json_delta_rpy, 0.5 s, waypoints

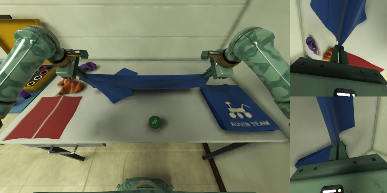R 577 -310 1006, 47 -1 -88, 88 1 47, 4. L 577 313 1007, 46 1 -89, -89 -1 -46, 5. Base. Head 0 49. Camera 173 0 1302, 66 0 -75, 0 -100 0

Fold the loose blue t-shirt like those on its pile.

{"right": {"position": {"x": 0.5, "y": 0.2, "z": 5.8}, "rotation": {"roll": 0.1, "pitch": -1.3, "yaw": 0.0}, "grip": 0.02}, "left": {"position": {"x": 0.5, "y": 0.0, "z": 6.3}, "rotation": {"roll": 0.0, "pitch": -1.2, "yaw": 0.0}, "grip": 0.03}, "head": {"pan": -0.1, "tilt": 0.0}}
